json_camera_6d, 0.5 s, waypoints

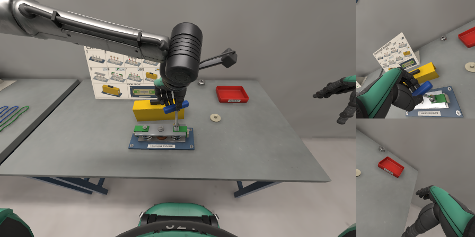R 488 -39 383, 1 65 76, 17 -75 64, 96, tips 15 -12 123, 21 106 124, 4 106 125, -13 107 122, -28 104 102. L -8 -49 396, 1 65 76, 33 72 -61, 14, tips 17 -29 124, 22 -59 126, 4 -58 125, -12 -56 122, -28 -54 109. Base. Camera 1289, 0 -65 -76
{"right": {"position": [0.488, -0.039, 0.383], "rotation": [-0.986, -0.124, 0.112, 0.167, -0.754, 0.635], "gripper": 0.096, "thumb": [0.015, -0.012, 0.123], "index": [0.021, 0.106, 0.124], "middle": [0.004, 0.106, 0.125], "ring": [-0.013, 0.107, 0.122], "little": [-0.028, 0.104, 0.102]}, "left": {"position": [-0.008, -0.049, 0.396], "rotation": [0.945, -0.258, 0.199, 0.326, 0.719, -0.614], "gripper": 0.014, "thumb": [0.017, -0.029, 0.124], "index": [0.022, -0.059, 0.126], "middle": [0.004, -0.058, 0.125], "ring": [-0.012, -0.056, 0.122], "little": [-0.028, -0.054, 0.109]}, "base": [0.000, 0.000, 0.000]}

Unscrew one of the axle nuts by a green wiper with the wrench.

{"right": {"position": [0.488, -0.039, 0.383], "rotation": [-0.986, -0.124, 0.112, 0.167, -0.754, 0.635], "gripper": 0.096, "thumb": [0.015, -0.012, 0.123], "index": [0.021, 0.106, 0.124], "middle": [0.004, 0.106, 0.125], "ring": [-0.013, 0.107, 0.122], "little": [-0.028, 0.104, 0.102]}, "left": {"position": [-0.008, -0.056, 0.384], "rotation": [0.786, -0.473, 0.399, 0.619, 0.596, -0.511], "gripper": 0.000, "thumb": [0.017, -0.057, 0.113], "index": [0.020, -0.042, 0.119], "middle": [0.005, -0.049, 0.121], "ring": [-0.012, -0.052, 0.120], "little": [-0.028, -0.054, 0.109]}, "base": [0.000, 0.000, 0.000]}
